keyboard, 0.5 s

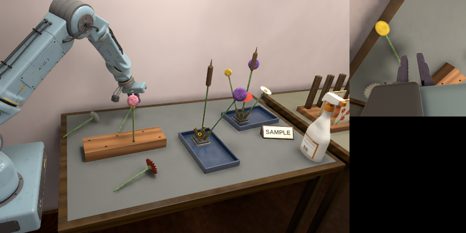R -147 539 1059, 27 94 22, 94 -21 -28, 18. Base. Camera 628, 3 50 87, 100 -7 0

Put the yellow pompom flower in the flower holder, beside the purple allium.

> a37 f27 w23 k5 q6 j3
